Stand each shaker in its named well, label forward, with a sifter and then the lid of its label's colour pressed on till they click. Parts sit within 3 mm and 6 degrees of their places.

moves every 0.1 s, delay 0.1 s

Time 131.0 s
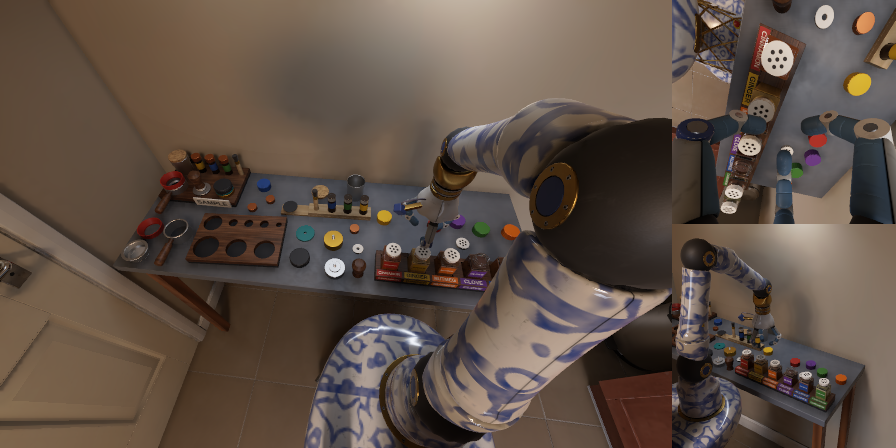C554 R560638347499600500532500595043t500470633i526515632m475515632e545531282

R559525520500515499500
R557539520500514499500
R549548517501511499500
R537550513501509499500
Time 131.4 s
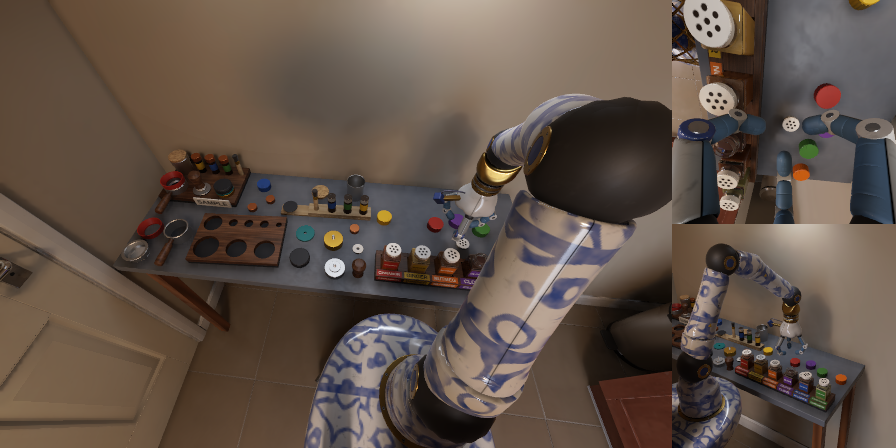C554 R587653356499600499552501585044t500470632i526515632m474515632e555540300

R523542508501506499500
R511530504
R503517501
R500507500
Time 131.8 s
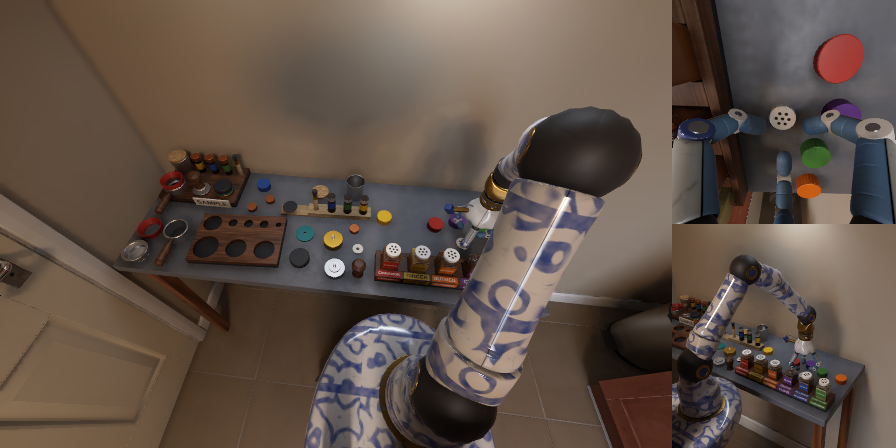C554 R593666358500600499557501582044t500470632i526515632m474515632e561547309

hold
hold
hold
R499504500
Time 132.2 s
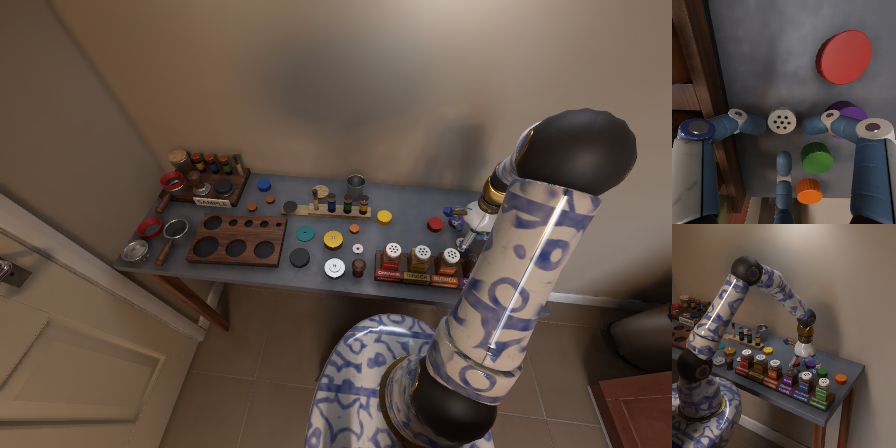C554 R593667358500600500557500582044t500470632i526515632m474515632e561547309

R499509500
R499515500
R500518500
R500515500
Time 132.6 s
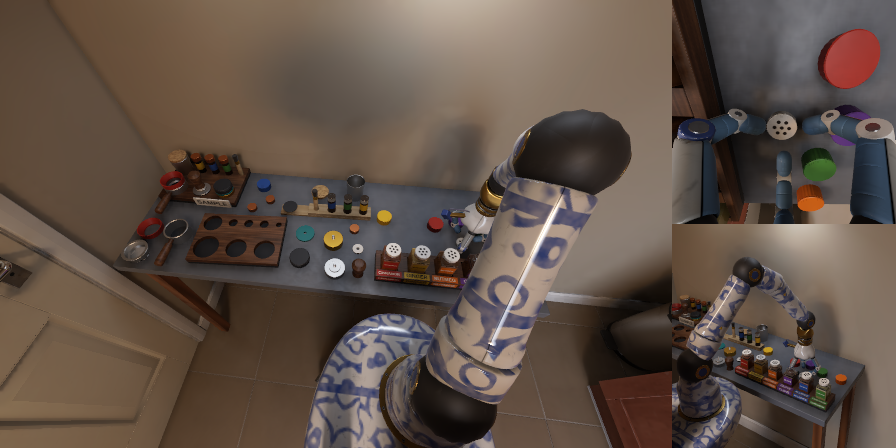C554 R593671358500600500557500582044t500470632i526515632m474515632e562550311

R500510500
R500505500
hold
Rt500503501i496497501m504497501
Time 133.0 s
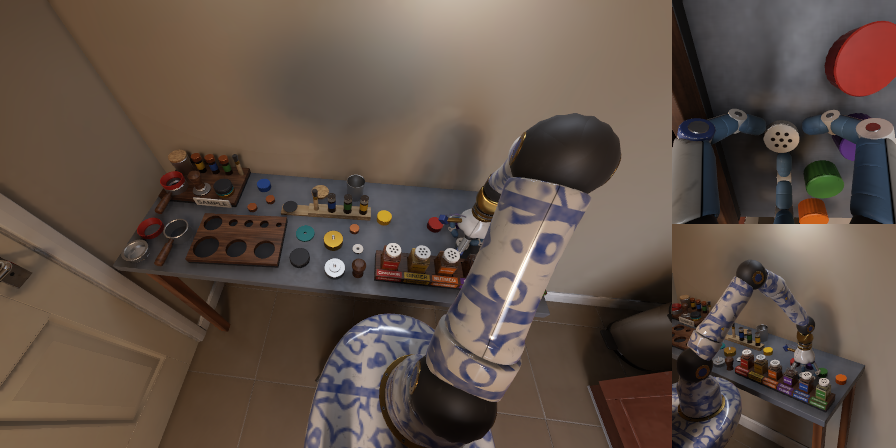C554 R593675358500600500557500582044t500470632i526515632m474515632e563551313

Rt500509501i492495501m508495501
Rt500501500i497498500m503498500
Rt500502499i495498498m504497498
Rt500503497i494497496m507496496
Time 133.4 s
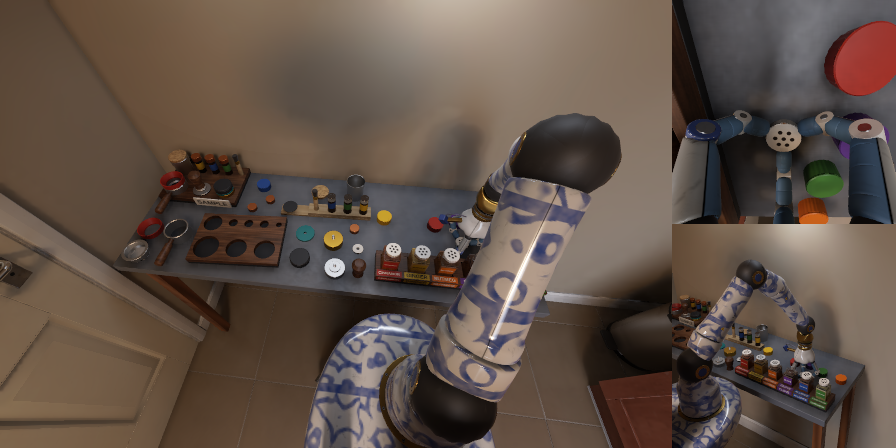C554 R593675358500600500557500582035t500474632i522512632m478512632e563551313

hold
Rm506497497
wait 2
R500494500
R500485500
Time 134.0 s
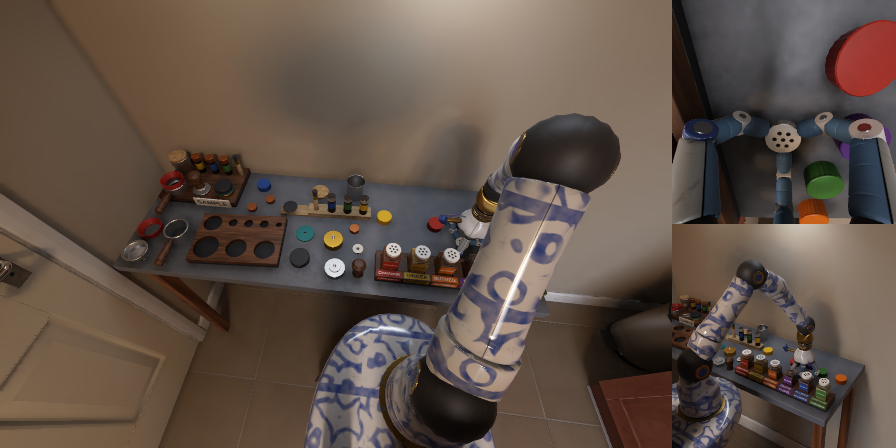C554 R593675358500600500557500582033t500474631i521512631m479512631e562551312

R500471500
R500459499
R499453496500499500500
R498451491500496500500
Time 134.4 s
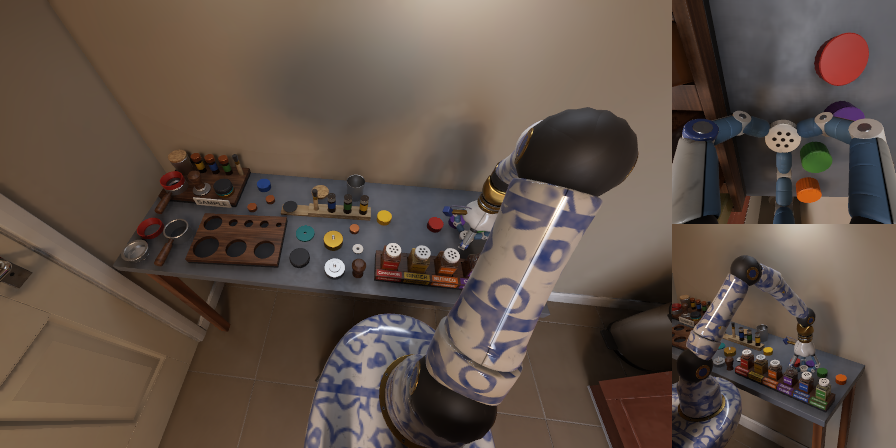C554 R593661358500600500556500583033t500474631i521512631m479512631e559543304

R497452481500490500500
R496456469499484500500
R495467459499478499500
R494480455499475499500i495497498m505496498
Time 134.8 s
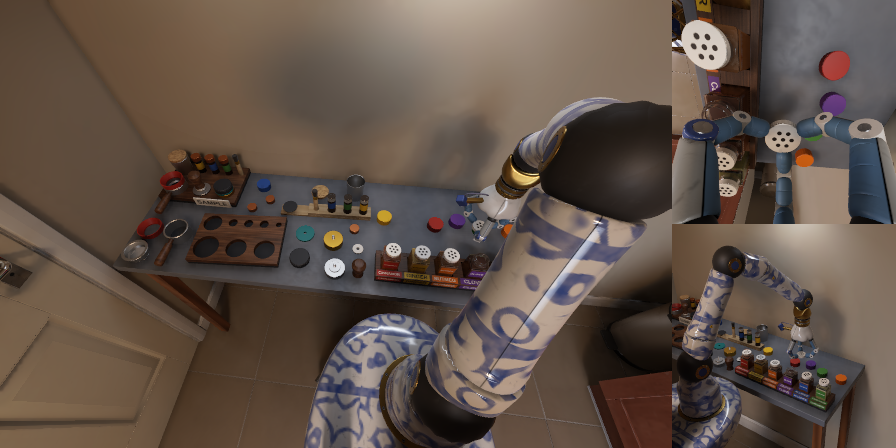C554 R592641348501600501541499591033t500474631i521512631m479512631e553533287

R495492461499478500500
R496501471499484500500
R498510484499491500500
R499514493
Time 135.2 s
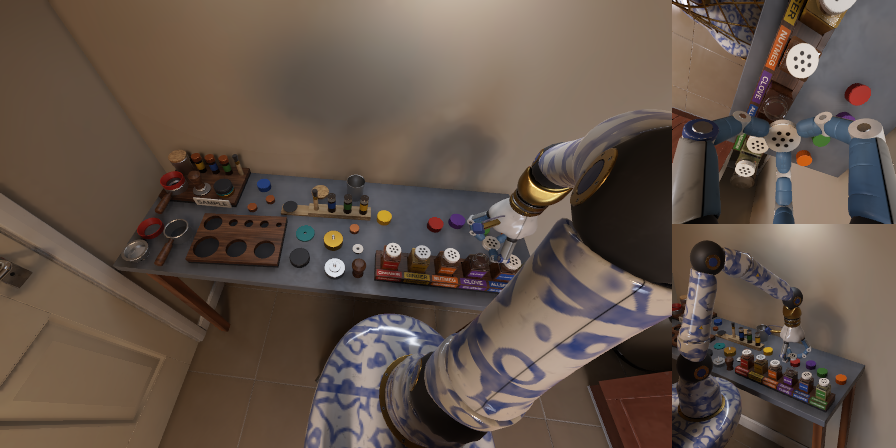C554 R589639333501600501513499599033t500474631i521511632m479512632e550530277

R500513498499499500500
R500510499
R500505500
hold
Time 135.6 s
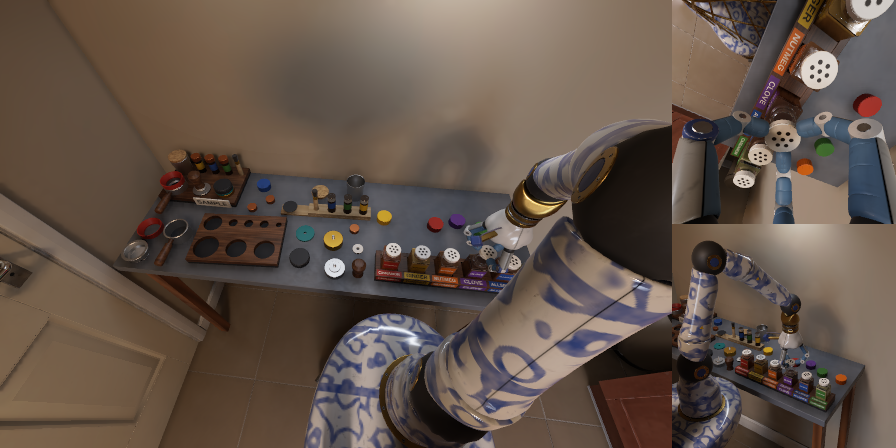C554 R589644332501600500511500599033t500474631i521511632m479512632e551531279

hold
R500500500
hold
hold
Rt500503499m505496497
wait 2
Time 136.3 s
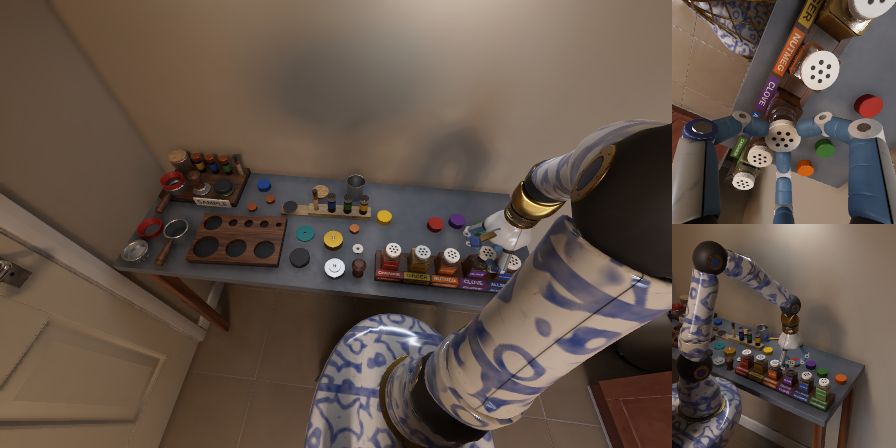C554 R589644332501600500512500599033t500474632i521511632m479511632e551531279

R501507501500500501500
R501513501500500502500
R501512501
R500508500
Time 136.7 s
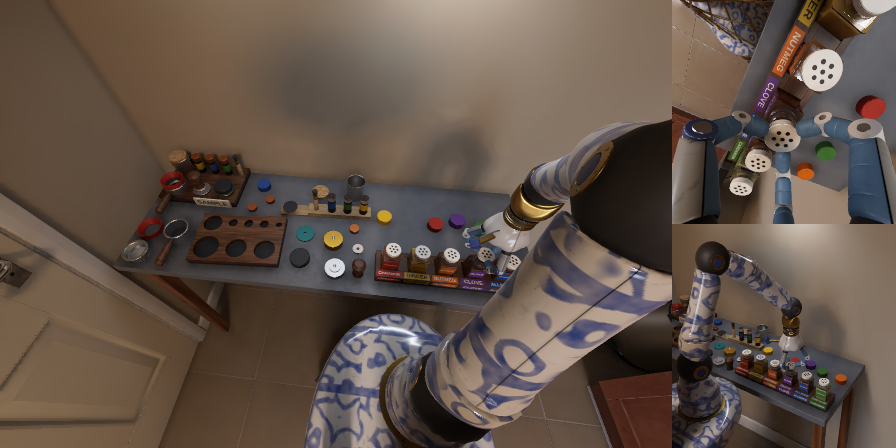C554 R590648332499600500512500599033t500474632i520511632m478511632e553532282

R500507500
R500506500
R500505500
R500503500t500503499i497498498m504497497
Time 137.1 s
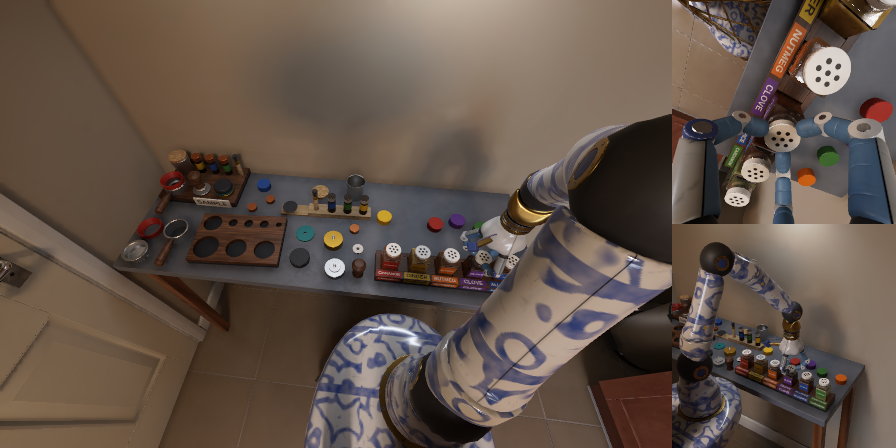C554 R590650332499600500512500599033t500474632i521511632m479511632e554533284

Rt500501499i499499499m501499499
R500499500t500499500i500501500m499500500
Rt500499500i501501500m499501500
R500500500t500498500i502501500m498501500
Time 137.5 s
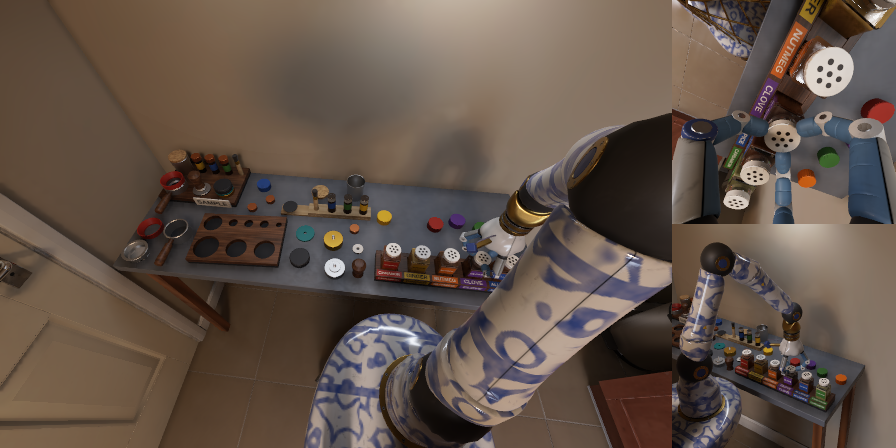C554 R590650332499600500512500599035t500473632i521512632m477512632e554533284

Rt500498500i502501500m498501500
Rt500497500i502501500m498501500
Rt500499500i503502500m498502500
R500496500i502502501m499502501
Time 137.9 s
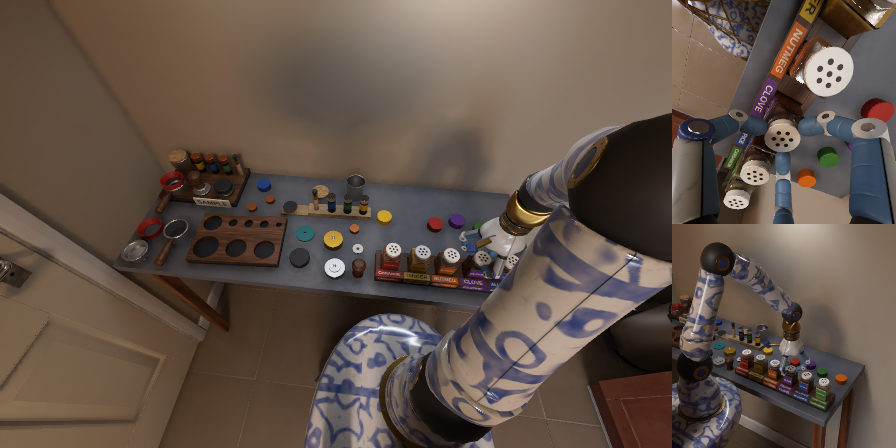C554 R590651332499600500512500599041t500470632i524513632m475513632e554533284

R499489500t500500501i502502501
R499487500500500499500t500502501i496498501m504498501
R500492500i496498500
R500497500t500506500i495498500m504497500
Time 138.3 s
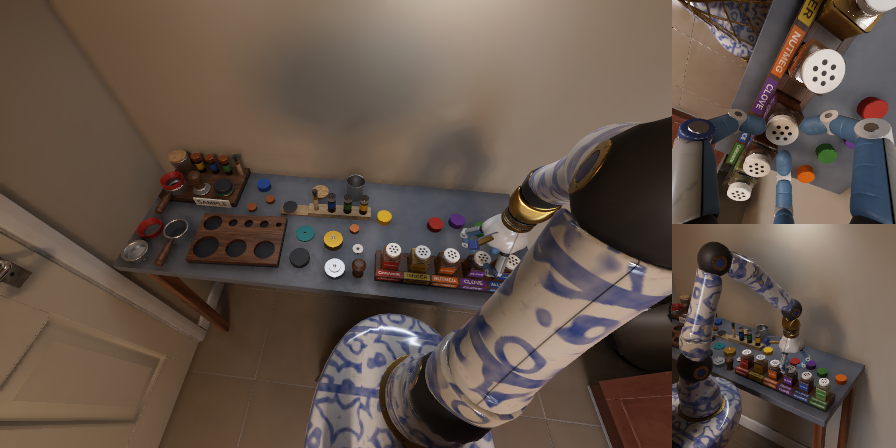C554 R589647333500600500511500599039t500471633i524513633m476514633e552532281

Ri495498500m505497500
Rt500504500i496498500m505498500
Rt500503500i496497500m505498500
Rt500503500i496497500m505497500
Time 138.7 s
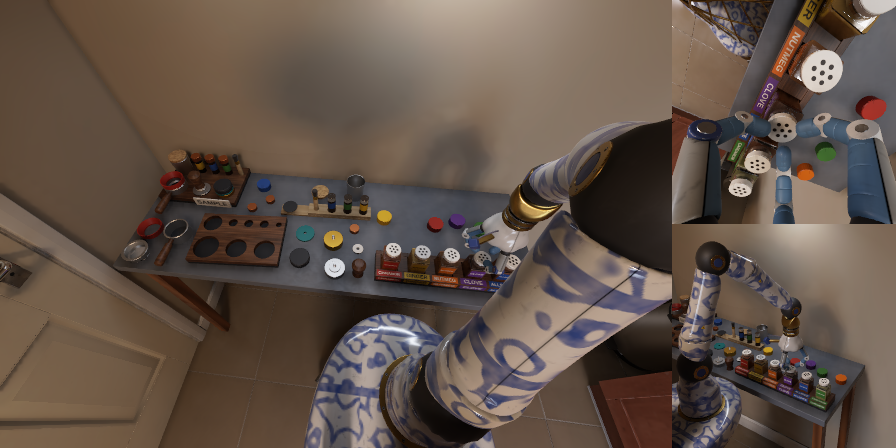C554 R589646332500600500512500599028t500476633i518511633m482511633e552532281

Rt500504500i496497500m505497500
R500501500t500504500i495497500m505497500
Rt500504500i495498500m505497500
R501502500t500504500i495498500m505497500
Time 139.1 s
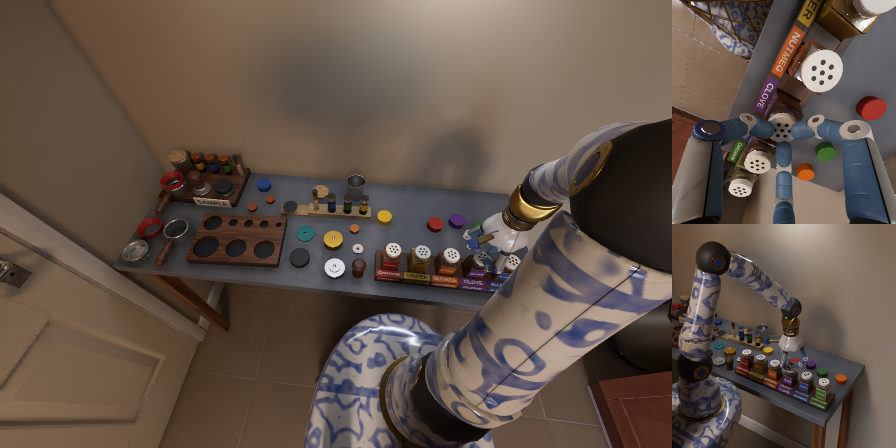C554 R589647332500600500512500599016t500481633i513507633m488507633e552532281

R500503500t500505500i495497500m505497500
R500505500t500505500i496497500m505497500
R500506500t500505500i495497500m505497500
R501508500t500505500i495497500
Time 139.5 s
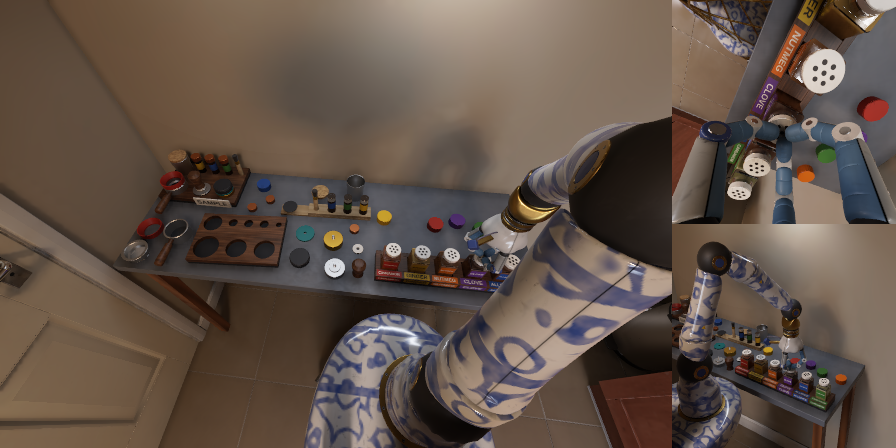C554 R589648333500600500512500599004t500487633i508504633m493504633e553532282

R500511500t500505500
R500513500t500505500
R501515500i496499500
R501516500t500504500
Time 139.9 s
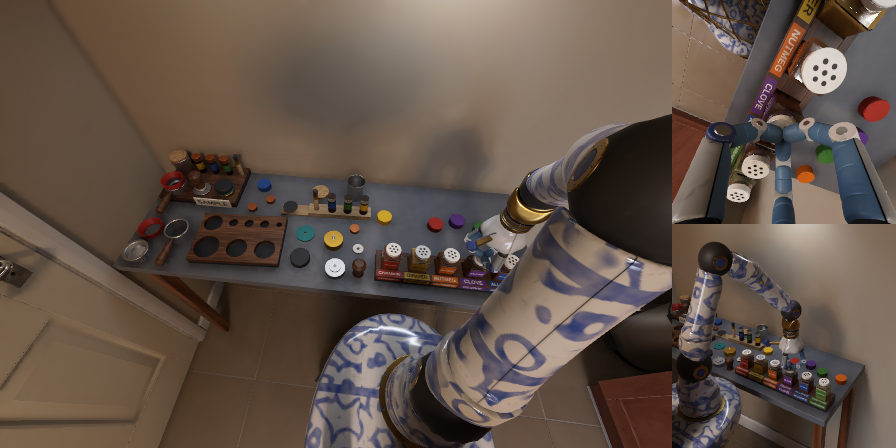C554 R590649333501600501512499599000t500491632i507503633m494503632e554532284

hold
hold
R500511500i498500501m500500501
R501504501499499501500t500497501i503502501m496503501
R503492506499495501500t500490500i509506500m489506500
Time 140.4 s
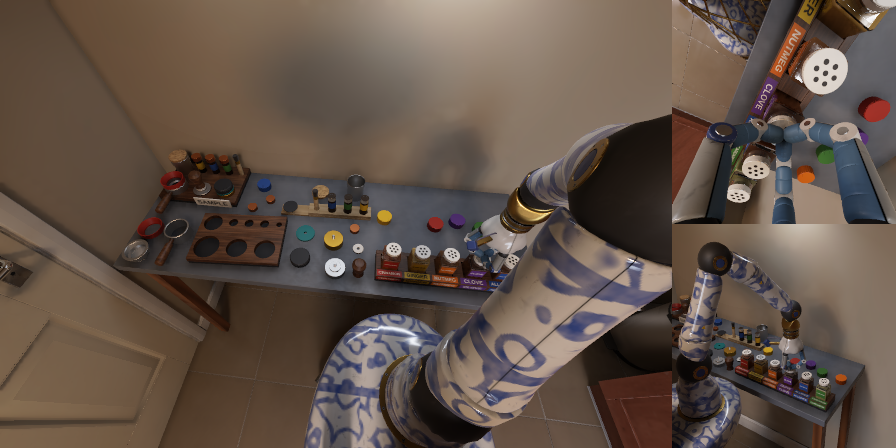C554 R590649333500600500511500599000t500491632i508504632m494504632e553532283

R508480514500490500500t500482502i516510500m483510500
R515472526500480499500t500482501i516510500m483510500
R521477538500470499500t500485502i515509503m485509503
R527504549500464500500t500490503i511506505m489506505
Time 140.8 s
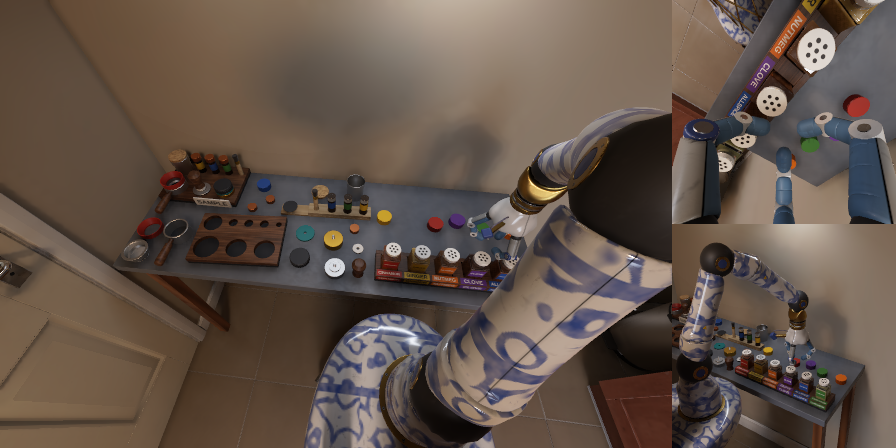C554 R596639344500600500483500598042t500470634i525515633m475514633e556534286

R529531554500461500500
R528546551500462500500
R524549544501467499500
R518540531502476499500
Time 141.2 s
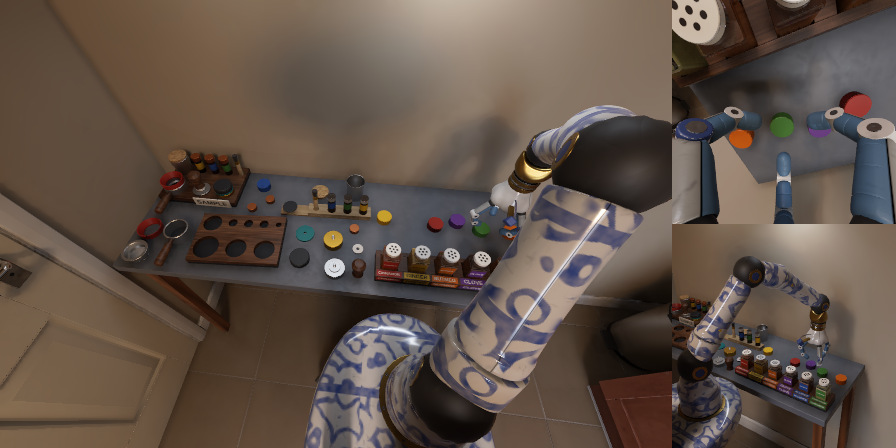C554 R607656365499600499434501575055t500465637i531518637m469518637e571550307

R511527519502485499500
R504513508t500499500
R501505502501498500500
hold
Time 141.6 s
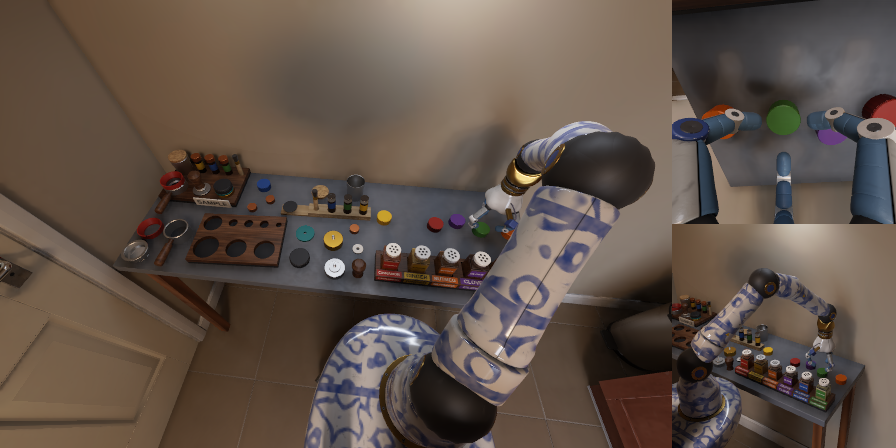C554 R610663370500600500424500565056t500464637i531518637m469518637e575556311

R501500500
hold
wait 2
R499504500
R499509500
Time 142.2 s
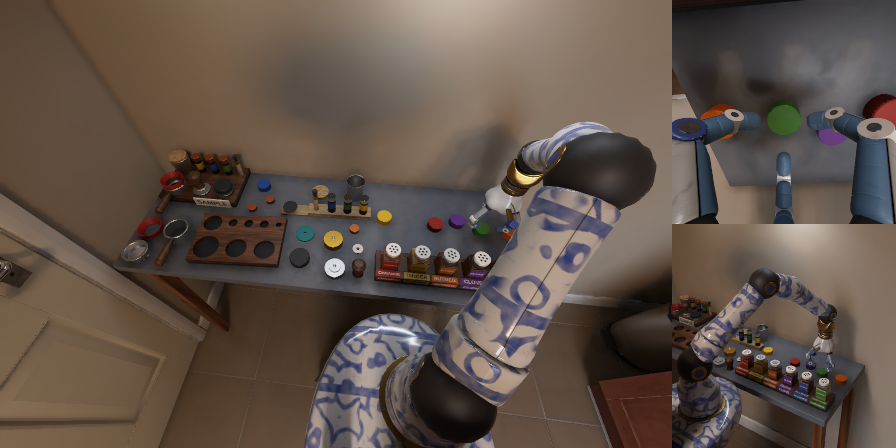C554 R610664370500600500424500565056t500464637i531518637m469518637e575556311

R500516500
R500520499
R500518500
R500512500
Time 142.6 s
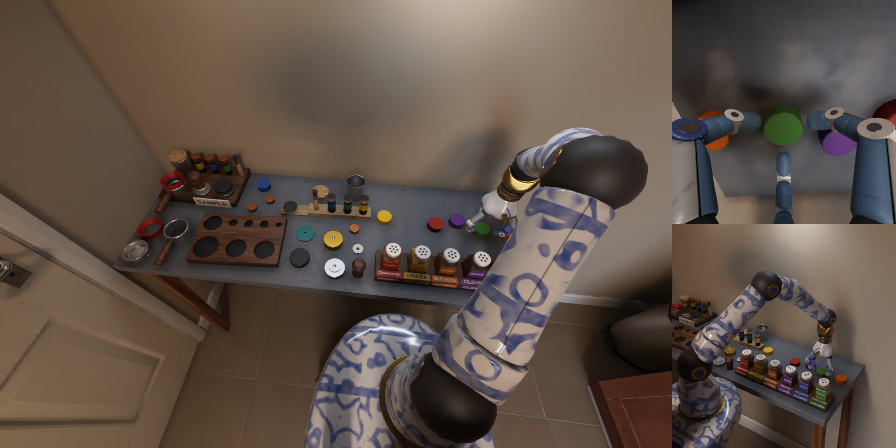C554 R610671370499600500424500565056t500464637i531518637m469518637e577559313

R500505500
hold
hold
R500500500t500502499i497498497m503499497
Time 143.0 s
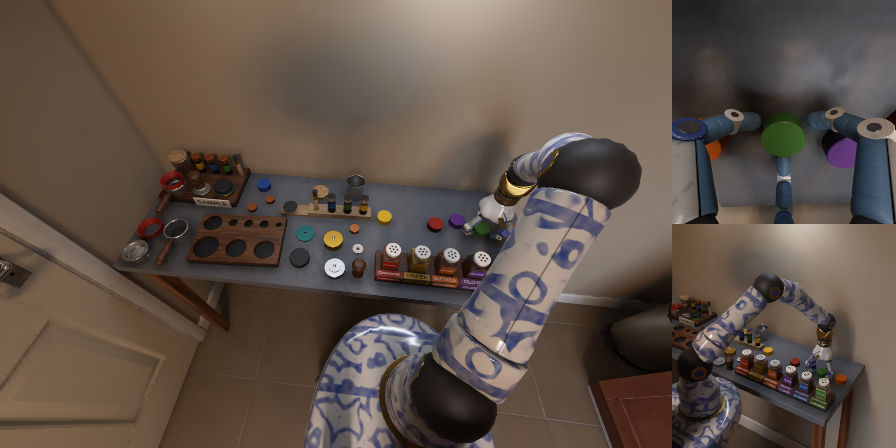C554 R610673370500600500424500565056t500464637i531518637m469518637e577560314

Rt500509496i492496496m508496496
Rt500512496i490494496m511494496
Ri491495498m509495498
Rt500499501i498499498m502499498
Rt500495502i495497497m504497497
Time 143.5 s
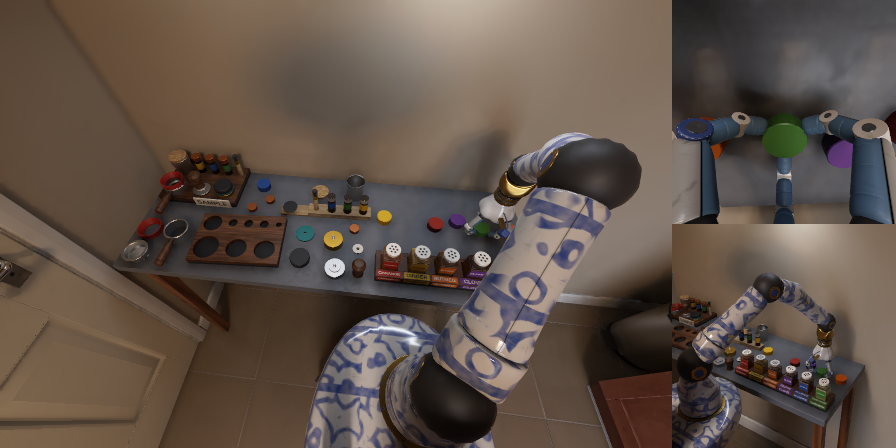C554 R610673370500600500424500565041t500472634i525514634m476514634e577560314

Rt500499500i492496495m507496495
Rt500503499i492496496m508496496
Rt500503499
hold
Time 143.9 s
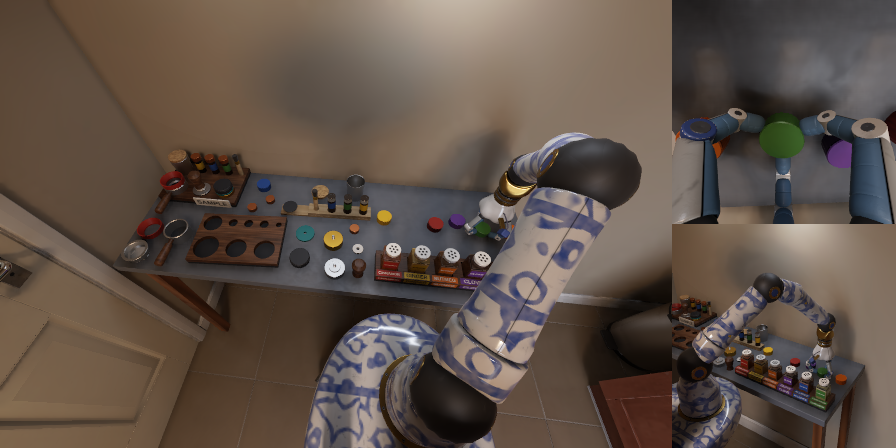C554 R610673370500600500424500565040t500469635i524513632m476512632e577560314

hold
R500492500
R500482499
R501468497500502499500
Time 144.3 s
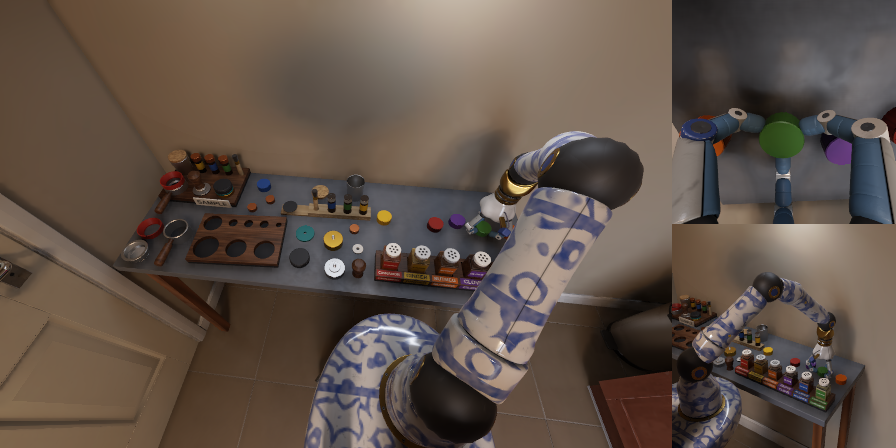C554 R610669369500600500424500565040t500469635i524512632m476512632e576558313

R502456493500505500500
R506449482500511500500t500503499
R511447469499520500500
R516451456499529500500
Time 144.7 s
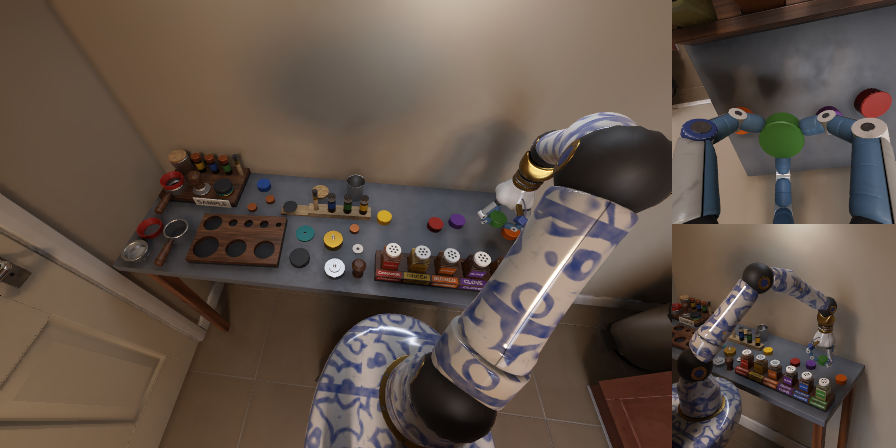C554 R613646360501600500441500581040t500469635i524512632m476512632e571547303

R520458447500536501500
R522472443500539501500
R521486443499539501500
R518496453499532500500
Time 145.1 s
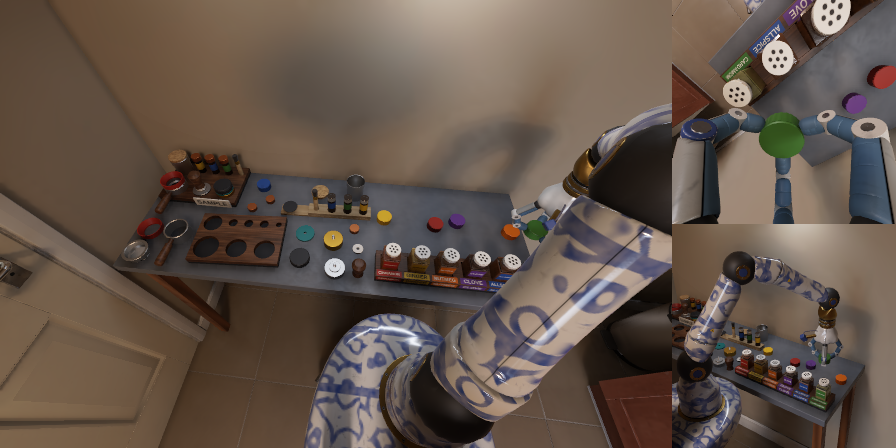C554 R622636336500600501493499600040t500469635i524512632m476512632e566538289

R514501464499524500500
R508508479499514500500
R504514491499507500500
R501514498
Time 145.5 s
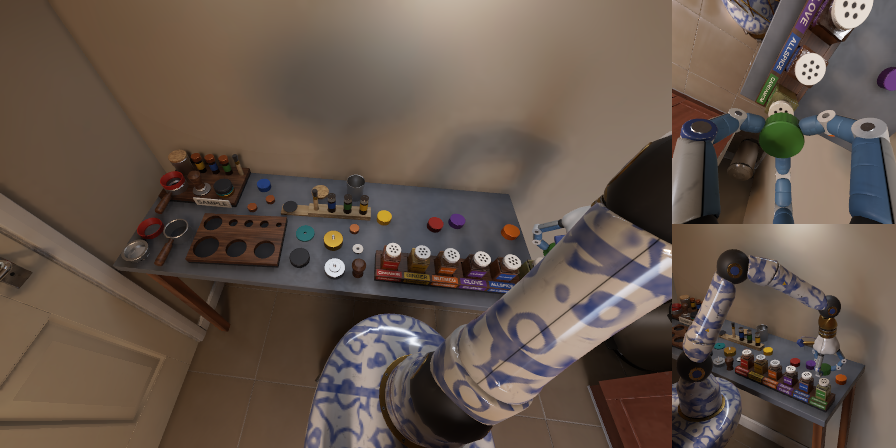C554 R625639328501600500512500599040t500469635i524512632m476512632e566537286

R500510500
R500505500
hold
hold
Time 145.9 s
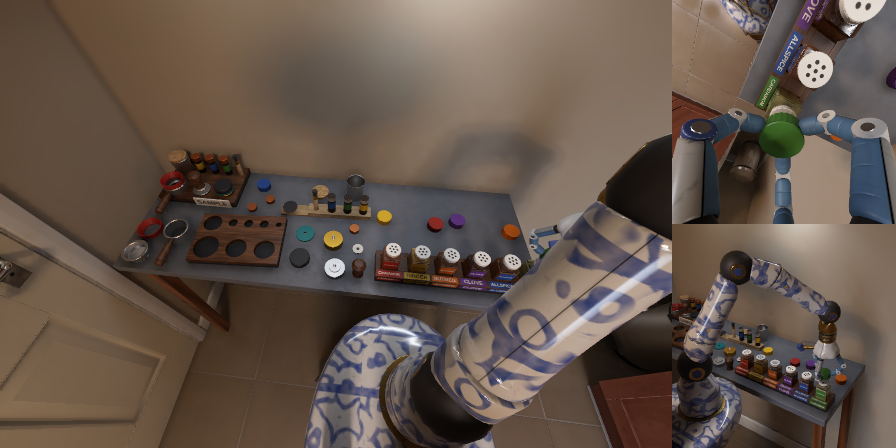C554 R625642328501600500512500599040t500469635i524512632m476512632e567538287

R500500500
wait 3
R501507501497500501500
R502513502494500502500
R502513502
R500510500
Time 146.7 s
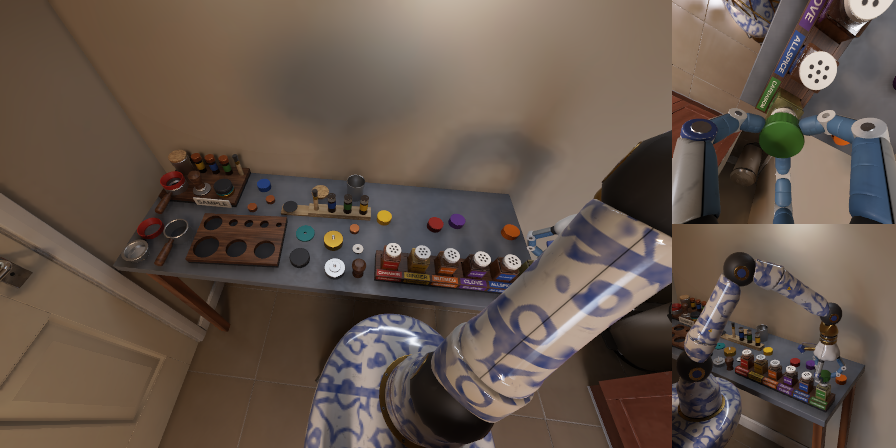C554 R626645329499600494512506599040t500469635i524512632m476512632e570540291

R500509499
R500510500
R500509500i493497497
R500507500
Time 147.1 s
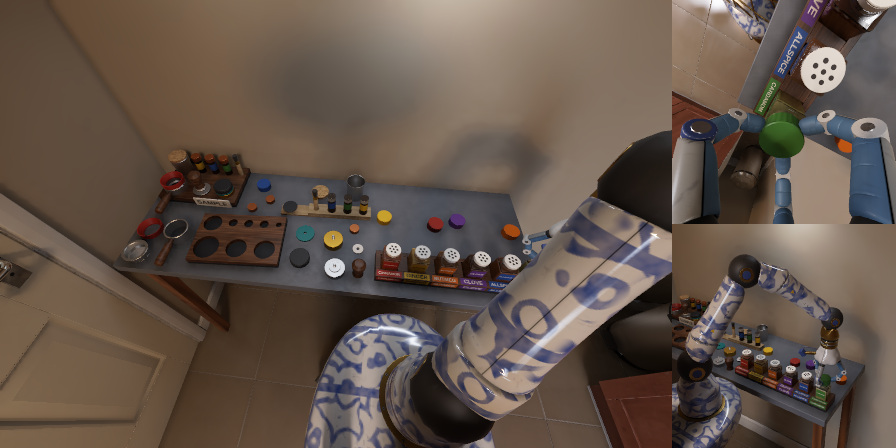C554 R626649328499600494512506599040t500469635i524512632m476512632e571541293

R500506500
R500504500t500504497i495498497m505498498
Rt500501500i498499500m502499500
R499500500t500499500i500501500m499500500
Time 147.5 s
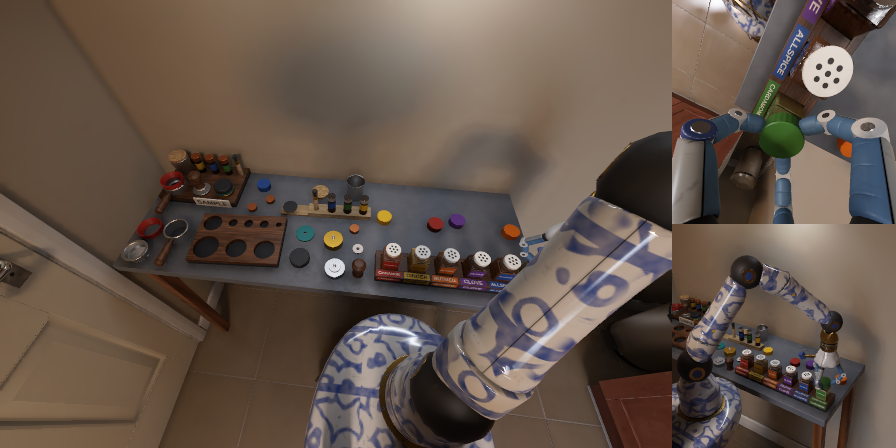C554 R626652328499600494512506599040t500469635i524512632m476512632e572542293

Rt500498500i501501500m499501500
Rt500498500i502501500m499501500
Rt500497500i502501500m498501500
Rt500496502i505503503m495503503
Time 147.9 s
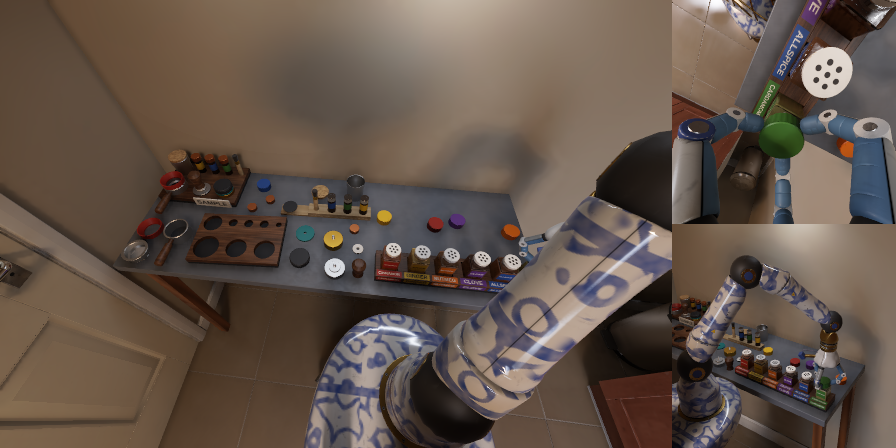C554 R625652328499600494512506599044t500467635i526513632m475513632e572542293

Ri504503504m495504504
Rt500500501i503503503
R500499500t500501499
R500493499502500500500
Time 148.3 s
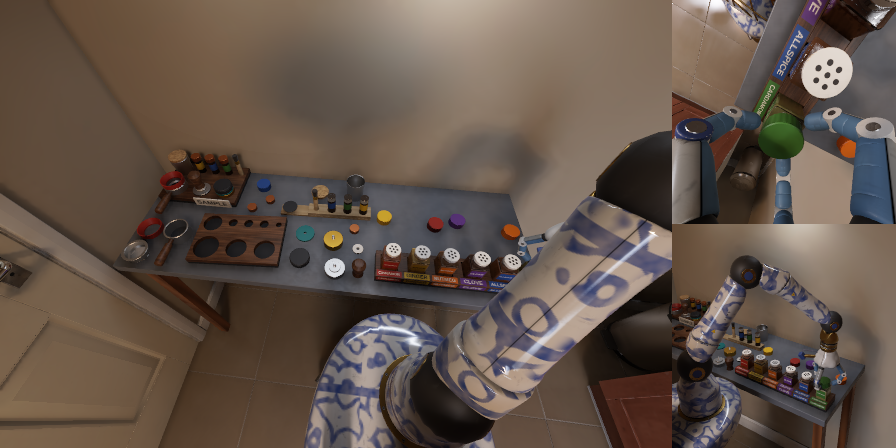C554 R625652328499600494512506599054t500464637i530517636m470517636e572542293

R499486499505500499500
R498485498505500499500
R499490499t500501499i499500498m502500498
R500495501t500506497i496498496m504498496
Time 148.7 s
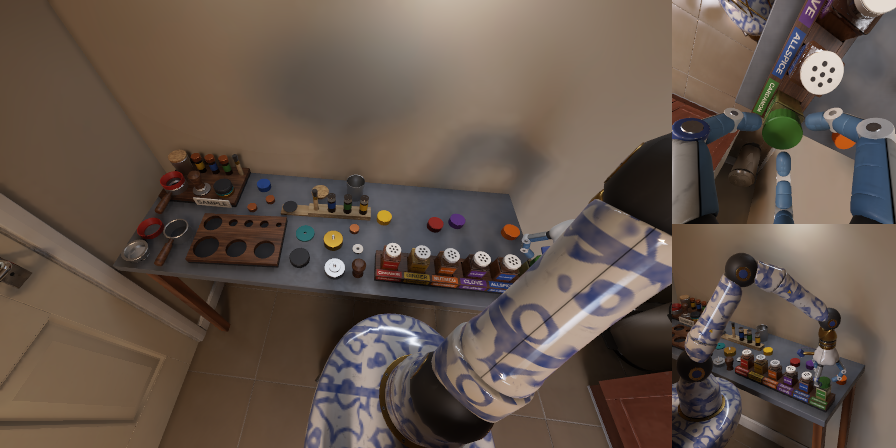C554 R625647328500600500512500599053t500465636i530517636m470517636e569539289

R500497501i496498497m504498497
Ri496498498m504498498
Ri495497500m504498500
Rm505497500
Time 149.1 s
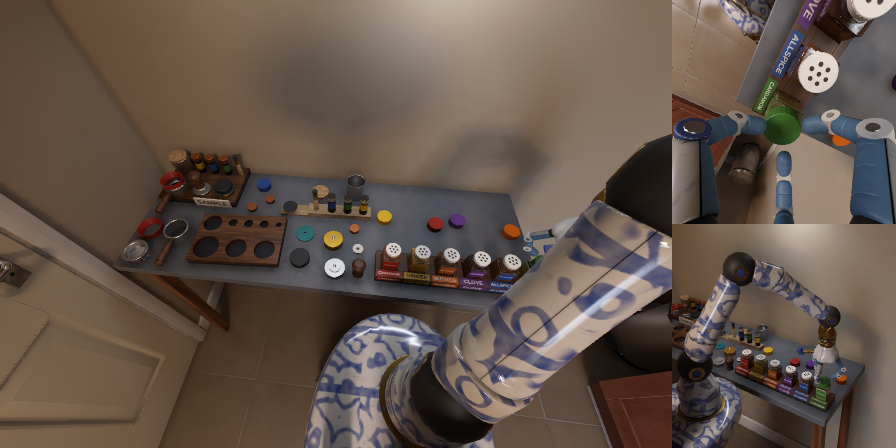C554 R625646328500600500512500599042t500471633i525514633m475515633e569539289

Rt500501500i496498500m504497500
Rt500502500i495497500m505497500
Rt500506500m505497500
Ri496497500m505498500
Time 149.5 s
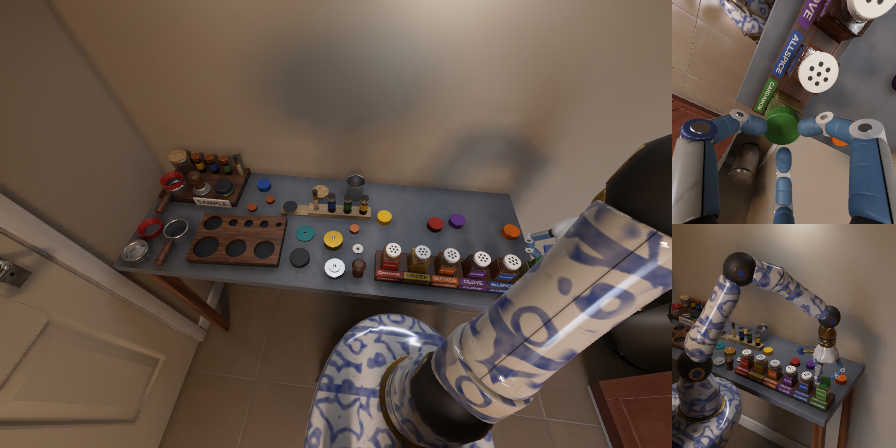C554 R625646328500600500512500599033t500472633i520512633m480512633e569539289

Rt500504500i495497500m505497500
Rt500504500m505497500
Rt500504500i495498500m505497500
R500501500t500504500i495498500m505497500
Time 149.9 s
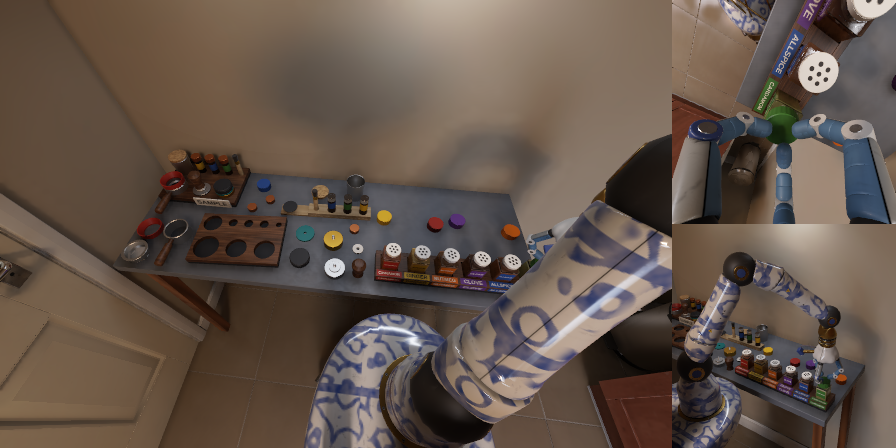C554 R625646328500600500512500599019t500479633i514508633m486508633e569539289

Rt500505500i495497500m505497500
R500502500t500505500i495497500m505497500
R500503500t500505500i495497500m505497500
R501505500t500505500i495497500m505497500
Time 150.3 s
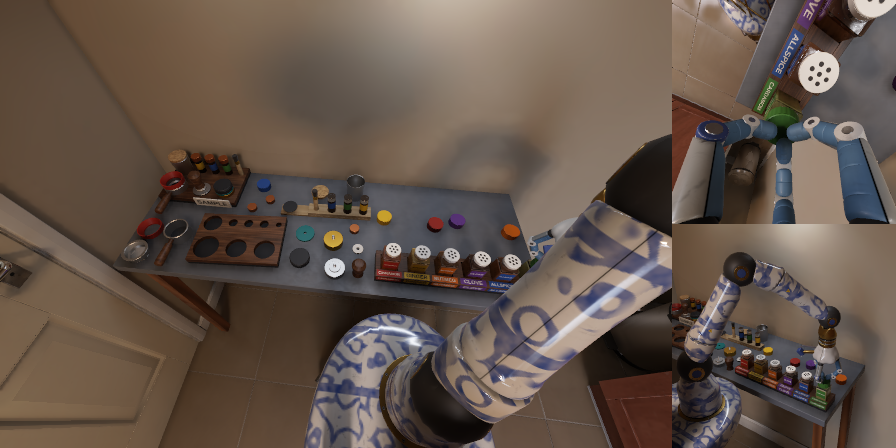C554 R625646328500600500512500599008t500484633i509505633m492505633e569539289

R501507500t500505500i495497500
R500509501t500505500i496498499m503498499
R500513500500500500500t500505500
R501515500t500505500
